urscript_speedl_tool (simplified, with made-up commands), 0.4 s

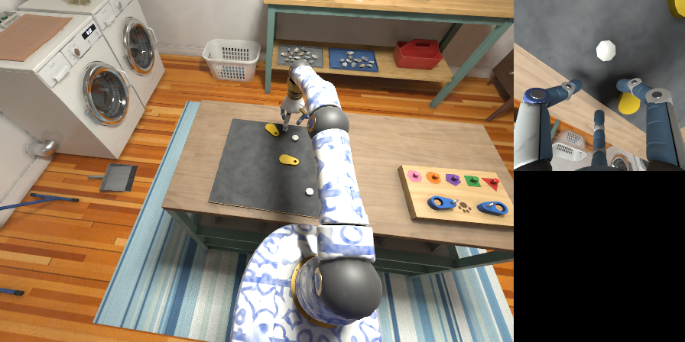R 145 717 687, -1 100 1, -100 -1 -5, 60, tips 0 -38 146, 33 19 147, -33 19 147. Base. Camera 778, 0 85 52, 100 0 0

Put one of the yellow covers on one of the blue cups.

speedl(in_tool([0.000, 0.000, 0.000, 0.00, 0.00, 0.00]), a=5)
rq_move(148)
set_thumb([0.000, 0.000, 0.000])
set_index([0.000, 0.000, 0.000])
set_middle([0.000, 0.000, 0.000])
set_base([0.000, 0.171, -0.001])
